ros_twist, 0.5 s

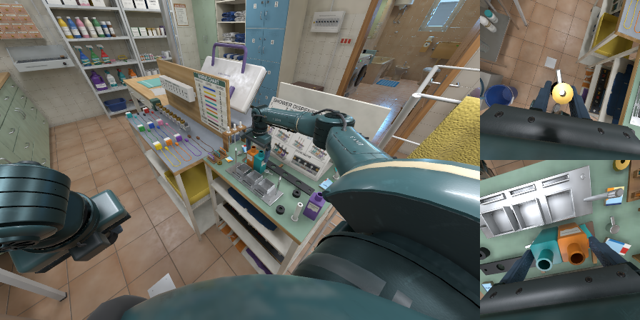R 551 -473 93, 0 1 -100, 99 12 0, 106. L 368 83 261, 41 8 -91, 21 -98 0, 33. Base. Head -36 40. Camera 99 -49 574, 62 -44 -65, -58 -81 0

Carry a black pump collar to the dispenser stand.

right_twist: {linear: {x: 0.000, y: 0.000, z: 0.093}, angular: {x: 0.00, y: -0.01, z: 0.80}}
right_gripper: {position: 0.106}
left_twist: {linear: {x: 0.000, y: 0.000, z: 0.000}, angular: {x: 0.00, y: 0.00, z: 0.00}}
left_gripper: {position: 0.024}
cmd_vel: {linear: {x: 0.000, y: 0.000}, angular: {z: 0.000}}
head: {pan: 0.00, tilt: 0.00}
